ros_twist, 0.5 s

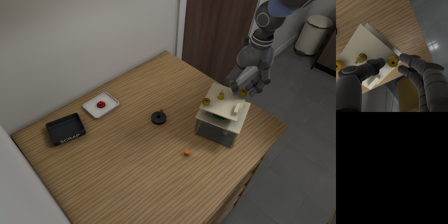R 572 -234 179, 1 0 -100, -63 -77 -1, 30, tips 0 -27 177, 15 26 178, -15 25 178. Base. Camera 386 428 754, 41 -53 -74, -77 -63 3

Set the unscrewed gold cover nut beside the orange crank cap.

twist: {linear: {x: 0.002, y: -0.005, z: -0.001}, angular: {x: 0.00, y: 0.01, z: -1.82}}
gripper: {position: 0.031}
thumb: {thumb_x: 0.000, thumb_y: 0.000, thumb_z: 0.000}
index: {index_x: 0.000, index_y: 0.000, index_z: 0.000}
middle: {middle_x: 0.000, middle_y: 0.000, middle_z: 0.000}
cmd_vel: {linear: {x: 0.000, y: 0.000}, angular: {z: 0.000}}
